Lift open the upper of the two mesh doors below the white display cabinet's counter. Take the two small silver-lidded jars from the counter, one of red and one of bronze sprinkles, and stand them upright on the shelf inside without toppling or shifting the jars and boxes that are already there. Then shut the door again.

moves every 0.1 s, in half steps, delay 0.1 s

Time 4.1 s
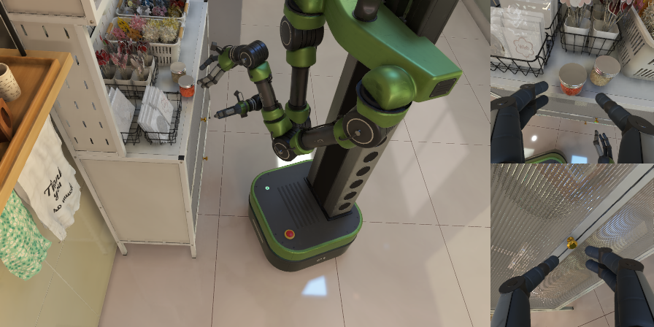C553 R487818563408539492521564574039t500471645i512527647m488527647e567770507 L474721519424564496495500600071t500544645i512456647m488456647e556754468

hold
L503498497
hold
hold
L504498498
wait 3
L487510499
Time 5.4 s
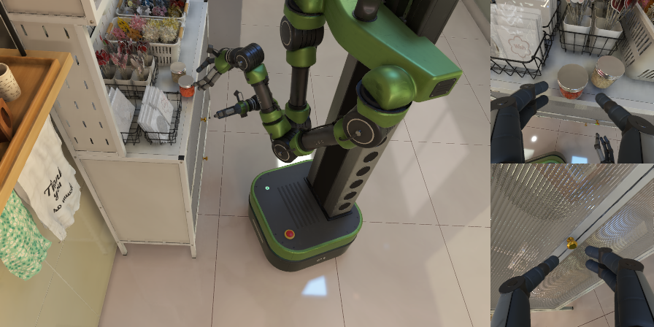C553 R487818563408539492521564574039t500471645i512527647m488527647e567770507 L470725519424564496495500600071t500544645i512456647m488456647e555754466

L450542498t500496500i500504500m500504500
L459534497501500501500t500495500i500505500m500505500
L469528498t500495500i500505500m500505500
L479518497t500495500i500505500m500505500
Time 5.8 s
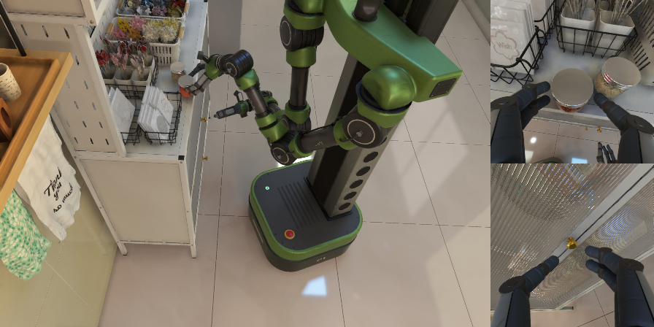C553 R487818563408539492521564574039t500471645i512527647m488527647e567770507 L462732519424564496495500600064t500540645i512460647m488460647e554755464

Lt500495500i500505500m500505500
Lt500495500i500505500m500505500
Lt500495500i500505500m500505500
Lt500495500i500505500m500505500
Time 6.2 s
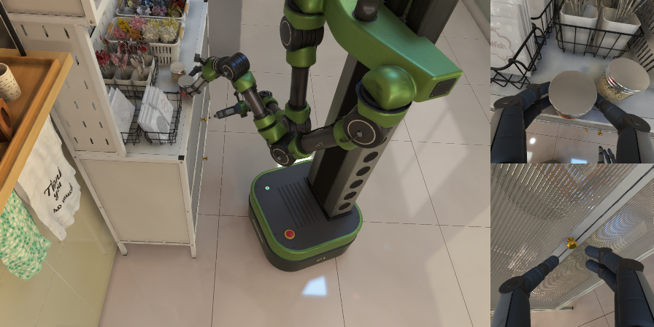C553 R487818563408539492521564574039t500471645i512527647m488527647e567770507 L460734518423564496495500600053t500535646i512465647m488465647e554755463

Lt500501500i500505500m500500499
Lt500497499i500502499m500503499
Lt500489498i500507499m500508499
Lt500482496i500511498m500513498
Lt500481495i500513497m500514497
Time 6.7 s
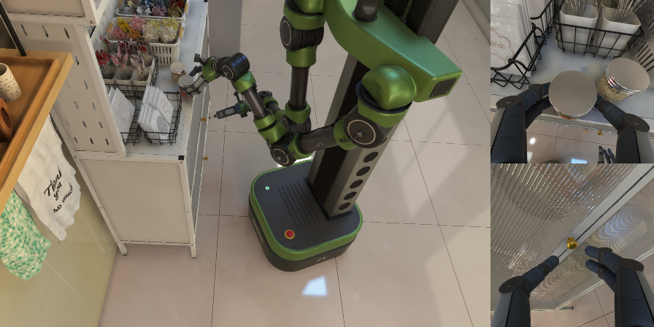C553 R487818563408539492521564574039t500471645i512527647m488527647e567770507 L460734518423564496495500600049t500533645i512468647m488466646e554755463

L503496500i500514497m500515497
L506484500
L511468500m500516497
L525454493
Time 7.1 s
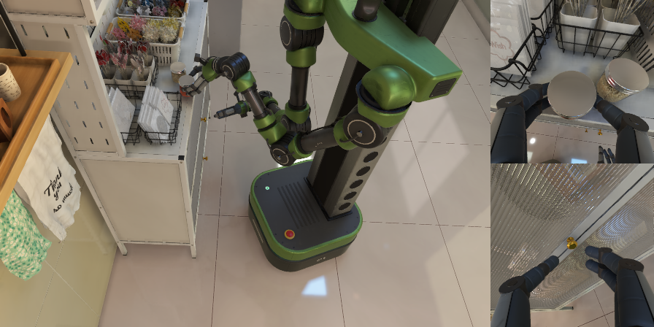C553 R487818563408539492521564574039t500471645i512527647m488527647e567770507 L460733519423564496495500600048t500532645i512468647m488466646e554755463

L543450480
L559464448501502499500
L569488414500504497500
L567512385501506496500
